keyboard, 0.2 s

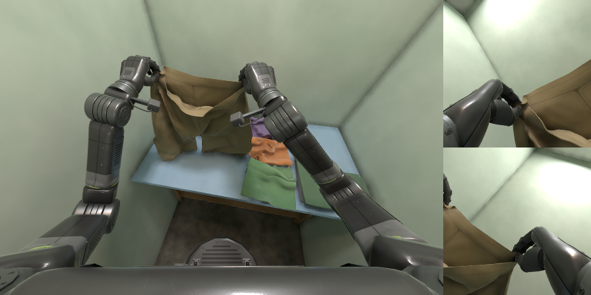R 68 228 462, -22 52 82, -13 -85 51, 0, tips 11 50 120, 21 52 124, 4 57 127, -12 50 122, -28 51 109. L -222 230 515, 14 52 85, -8 86 -51, 0, tips 15 -46 121, 18 -60 126, 4 -57 125, -12 -51 122, -28 -54 110. Base. Head 0 50. Camera 666, 0 77 64, 100 0 0

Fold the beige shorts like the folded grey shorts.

R> a5 f22 s25 k2 l1 L> a5 f23 s26 k2 q1
